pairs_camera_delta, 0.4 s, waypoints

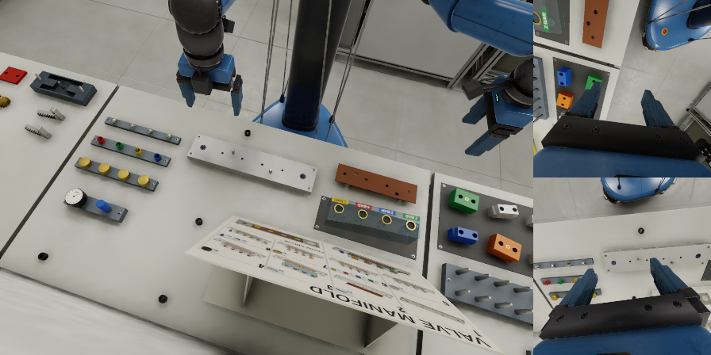R -114 -162 666, -3 44 90, 98 20 -6, 94. L 436 -91 645, -3 44 90, 20 -88 43, 72. Base. Camera 1534, 3 -44 -90

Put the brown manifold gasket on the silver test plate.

R: position x=+2 y=-2 z=+0 rotation rx=-0.1 ry=-0.1 rz=+0.0 | L: position x=+2 y=-1 z=+0 rotation rx=-0.1 ry=-0.1 rz=+0.1 | base forward=+39 left=-80 turn_left=-4.4
